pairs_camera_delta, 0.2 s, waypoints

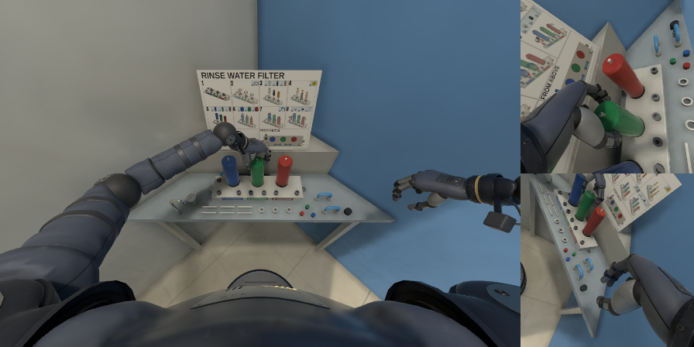R 417 79 498, 0 57 82, -61 -65 45, 25, tips 15 27 125, 23 66 126, 7 67 126, -10 41 66, -21 39 60. L -11 -42 715, 0 58 82, -85 43 -30, 64, tips 15 -7 124, 23 -86 126, 6 -86 126, -9 -39 64, -21 -38 58. Base. Head 0 55. Camera 737, 0 -57 -82

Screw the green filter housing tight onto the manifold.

R: position x=+0 y=+0 z=+0 thumb thumb_x=+0 thumb_y=+0 thumb_z=+0 index index_x=+0 index_y=+1 index_z=+0 middle middle_x=+0 middle_y=+0 middle_z=+0 ring ring_x=+0 ring_y=+0 ring_z=+0 little little_x=+0 little_y=+0 little_z=+0 | L: position x=-1 y=-1 z=+1 rotation rx=+0.0 ry=-13.1 rz=-18.6 grip=+1 thumb thumb_x=+0 thumb_y=+0 thumb_z=+0 index index_x=+0 index_y=+0 index_z=+0 middle middle_x=+0 middle_y=+0 middle_z=+0 ring ring_x=-1 ring_y=+0 ring_z=+2 little little_x=+0 little_y=+0 little_z=+0 | base forward=+0 left=+0 turn_left=+0.0
